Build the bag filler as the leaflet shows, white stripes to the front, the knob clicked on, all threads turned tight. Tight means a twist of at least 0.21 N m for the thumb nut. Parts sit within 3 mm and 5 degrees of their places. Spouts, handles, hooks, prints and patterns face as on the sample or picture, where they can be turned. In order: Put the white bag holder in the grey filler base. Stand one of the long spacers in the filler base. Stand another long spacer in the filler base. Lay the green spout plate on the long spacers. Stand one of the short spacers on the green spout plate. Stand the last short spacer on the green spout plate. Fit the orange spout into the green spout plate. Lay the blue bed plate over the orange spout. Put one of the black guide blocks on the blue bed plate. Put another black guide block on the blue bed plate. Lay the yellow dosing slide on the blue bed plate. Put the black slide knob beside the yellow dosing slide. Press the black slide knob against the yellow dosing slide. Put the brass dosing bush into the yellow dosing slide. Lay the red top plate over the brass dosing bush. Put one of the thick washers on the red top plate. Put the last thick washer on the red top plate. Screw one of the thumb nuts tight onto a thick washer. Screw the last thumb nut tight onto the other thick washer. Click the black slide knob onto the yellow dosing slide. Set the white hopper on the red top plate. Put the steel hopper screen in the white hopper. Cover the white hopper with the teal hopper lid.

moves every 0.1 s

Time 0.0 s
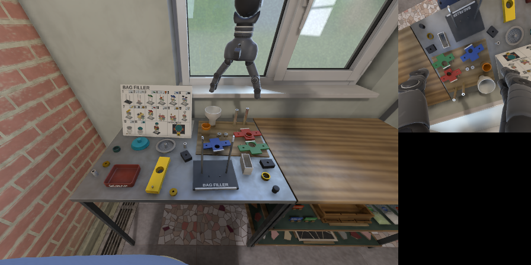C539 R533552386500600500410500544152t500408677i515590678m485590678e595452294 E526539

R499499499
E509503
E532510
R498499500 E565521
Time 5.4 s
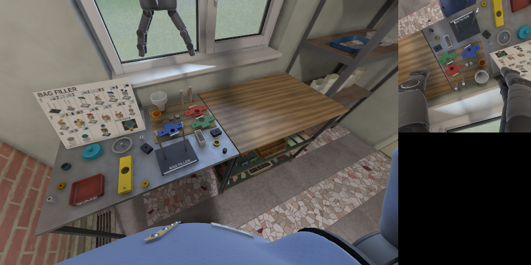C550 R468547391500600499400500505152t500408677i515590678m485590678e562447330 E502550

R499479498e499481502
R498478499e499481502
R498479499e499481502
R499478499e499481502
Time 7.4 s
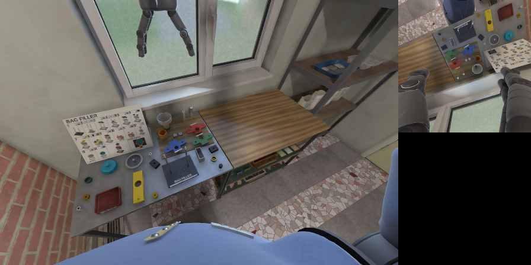C550 R468547391500600499400500505152t500408677i515590678m485590678e562446330 E502550

R499477499e499481502
R498478499e498481502
R498478499e499480502
R498479498e499481503
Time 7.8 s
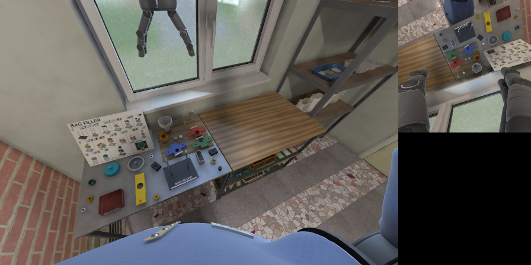C550 R468547391500600499400500505152t500408677i515590678m485590678e561446330 E502550

R499480498e500481503
R499483498e500482504
R499487499e499487504
R498491499e499493503
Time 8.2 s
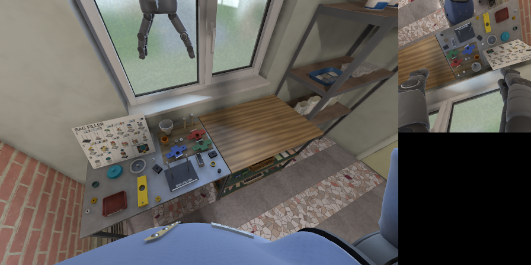C550 R468549391500600500400500505152t500408677i515590678m485590678e562448331 E502550

R498495498e499498502
hold
hold
hold
R499501498500495500500
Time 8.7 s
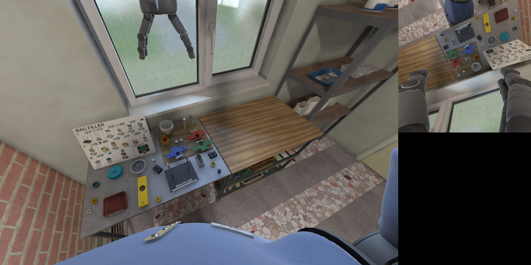C550 R468549390500600499400500505152t500408677i515590678m485590678e562448331 E502550

R499505498500488500500
R499510497500480500500
R499514496500474500500
R499517494501469500500e499499499
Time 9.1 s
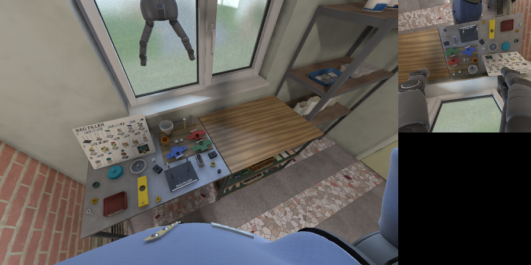C550 R468553390500600499402500478152t500408677i515590678m485590678e562449331 E502550

R500518493501466500500e499497498
R500519492500465500500e499498498
R500519492500465500500
R501519492500465500500
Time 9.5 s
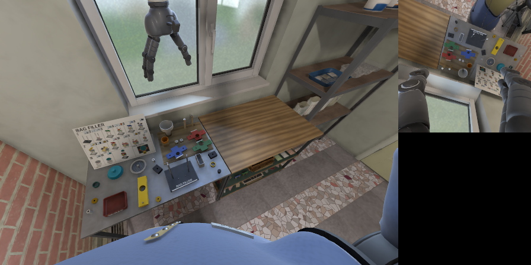C550 R469561388500600499422500438152t500408677i515590678m485590678e562447329 E502550

R501518492500465500500
R501519492500465500500e498498498
R500519491501465500500e496498498
R500518491501465500500e496498498
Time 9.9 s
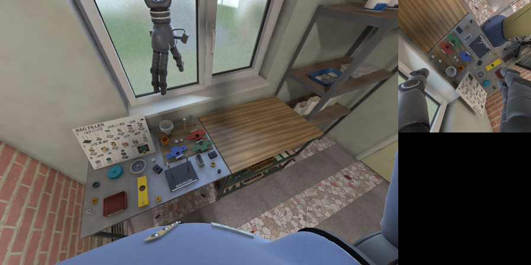C550 R470571384500600500469500405152t500408677i515590678m485590678e560446328 E502550

R500518491500465500500e496499499
R500518491500465500500e495499499
R500519491500465500500e495499500
R501519492500465500500e494499500
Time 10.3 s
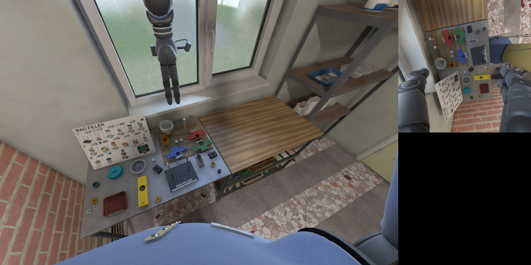C550 R470578382500600500515500401152t500408677i515590678m485590678e558445327 E502550

R500519492500465500500e493499499
R500519491500465500500e492500499
R500519491500465500500e491500500
R501518492500465500500e491500500
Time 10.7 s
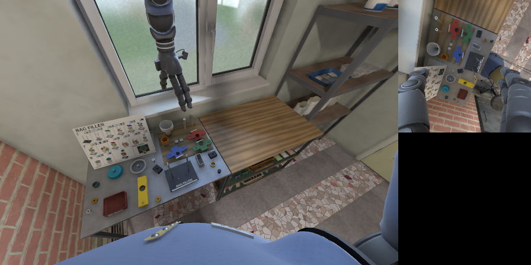C550 R471587378500600500562500422152t500408677i515590678m485590678e554444326 E502550

R501518492500465500500e490500500
R500518494500467500500e489501501
R499516495500471500500e496506508
R500512495500478500500e505512514
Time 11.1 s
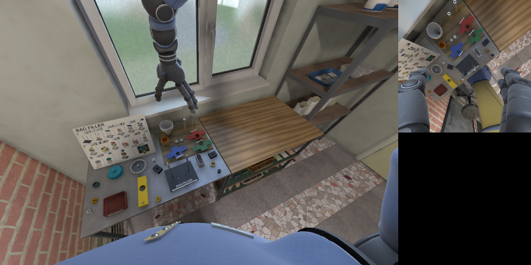C550 R471595376500600500592500461152t500408677i515590678m485590678e550444326 E502550

R500507498500486500500e506510511
R500503499500493500500
hold
hold
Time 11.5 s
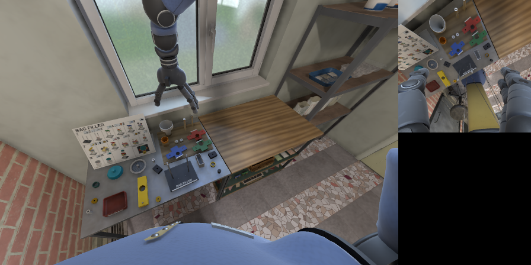C550 R472598375500600500598500479152t500408677i515590678m485590678e552446328 E502550

hold
hold
hold
hold
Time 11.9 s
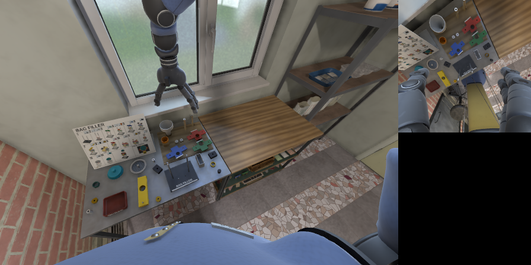C550 R472598375500600500598500479152t500408677i515590678m485590678e552446329 E502550

hold
R498498498
R497498497
hold
hold
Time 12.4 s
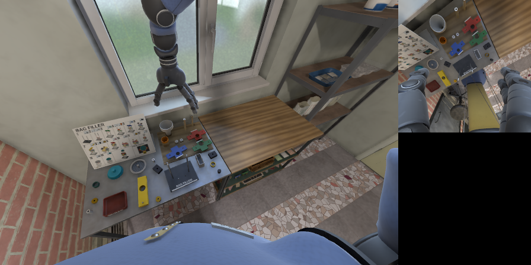C550 R471598375500600500598500478152t500408677i515590678m485590678e552446328 E502550

hold
B499498504
B498493515
B495486531
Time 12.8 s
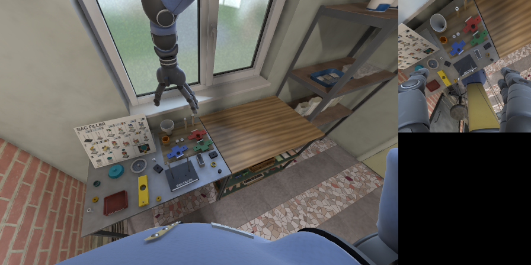C550 R472598375500600500598500478152t500408677i515590678m485590678e552446329 E502550

B493479546
B492473558
B491468566
B490466572
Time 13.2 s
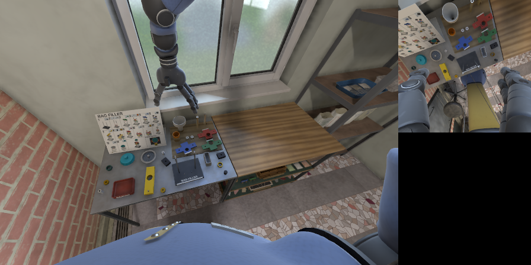C550 R472597375500600500598500478152t500408677i515590678m485590678e552446328 E502550

B490467571
B491468567
B492472558
B493478547
